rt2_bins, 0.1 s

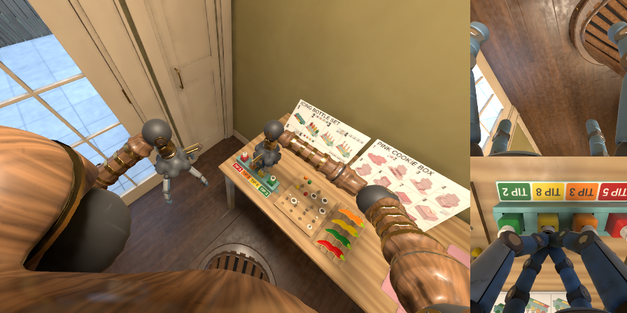R 606 11 133, 0 0 -100, 97 26 0, 6, tips 0 -13 180, 13 0 179, 0 13 180, -14 0 179. L 365 340 268, -1 0 -100, 0 -100 0, 195, tips 0 110 179, 110 0 179, 0 -110 179, -110 0 179. Base. Camera 104 23 935, 53 16 -83, 29 -96 0

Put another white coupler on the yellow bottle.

0 128 128 127 128 128 128 255 128 128 128 128 128 128 128 128 128 128 128 128 128 128 128 128 128 128 0 128 128 128 128 128 128 128 128 128 128 128 128 128 128 128
